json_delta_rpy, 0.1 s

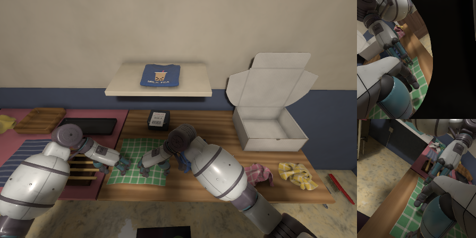R 525 100 839, 2 0 -100, 0 100 0, 63, tips 21 15 153, 30 99 155, 6 98 155. L 533 286 841, 3 0 -100, 0 100 0, 55, tips 22 -21 153, 30 -95 155, 6 -98 154. Base. Head 0 43. Camera 165 0 1503, 73 0 -68, 0 -100 0

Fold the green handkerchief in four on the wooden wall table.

{"right": {"position": {"x": -5.2, "y": -0.6, "z": -8.4}, "grip": 0.50, "thumb": {"thumb_x": 0.0, "thumb_y": 1.8, "thumb_z": 0.0}, "index": {"index_x": 0.0, "index_y": -1.4, "index_z": 0.0}}, "left": {"position": {"x": -4.4, "y": -0.4, "z": -7.3}, "grip": 0.47, "thumb": {"thumb_x": 0.0, "thumb_y": 6.1, "thumb_z": 0.2}, "index": {"index_x": 0.0, "index_y": -4.9, "index_z": 0.0}, "middle": {"middle_x": -0.2, "middle_y": -2.9, "middle_z": 0.0}}}
